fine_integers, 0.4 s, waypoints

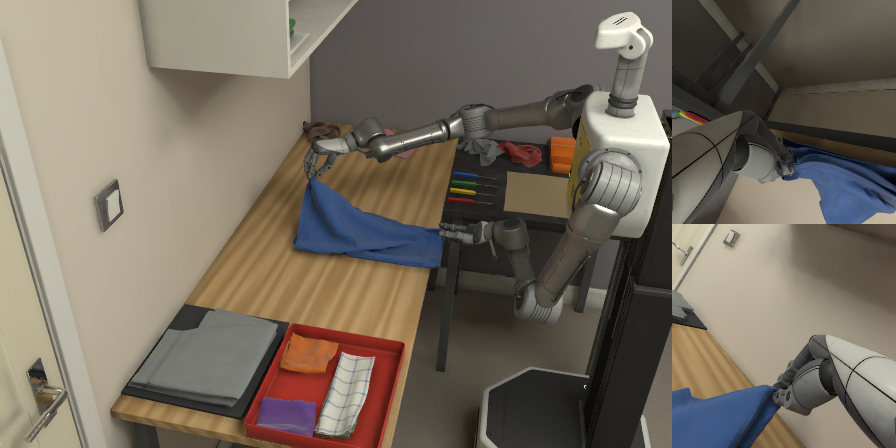R 886 -179 190, 46 22 -86, 77 39 51, 0, tips 17 41 135, 22 54 136, 7 53 137, -12 51 131. L 463 -182 33, 99 10 9, -13 74 66, 0, tips 18 -47 135, 27 -56 136, 8 -55 135, -11 -51 132. Base. Camera 359 1663 1195, 20 -83 -53, -97 -24 0
88592,-17867,19045,14649,23712,6438,0,1688,4080,13477,2248,5441,13568,723,5297,13656,-1156,5117,13088,46320,-18217,3279,4695,14387,6636,0,1784,-4680,13492,2685,-5618,13636,832,-5469,13505,-1140,-5106,13150,0,0,0

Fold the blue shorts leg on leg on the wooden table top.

89151,-20689,17070,14898,23028,6835,0,2003,6547,12529,2112,4009,12993,595,4419,13180,-1156,5156,13086,46320,-18214,3283,4706,14382,6650,0,2447,-9175,10831,1765,-2870,12200,570,-4145,12802,-1137,-5088,13084,22,0,0
